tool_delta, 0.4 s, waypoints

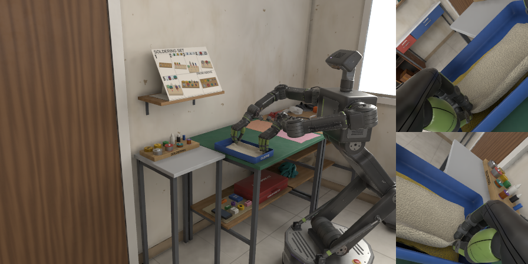R 251 675 1888, -11 99 -6, -86 -13 -49, 0, tips 15 41 125, 21 56 125, 4 53 126, -13 47 122, -28 49 109. L 380 676 1741, -14 99 -8, 86 16 49, 0, tips 15 -38 125, 23 -50 126, 4 -47 125, -12 -47 122, -28 -49 109. Base. Camera 711, 0 31 95, 100 0 0

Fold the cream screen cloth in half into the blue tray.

R501503498500500500501t502520492i500491497m501492496r500500500l500500500 L500497498t502482493i497511495m500505497r500499500l500500500 B500500500
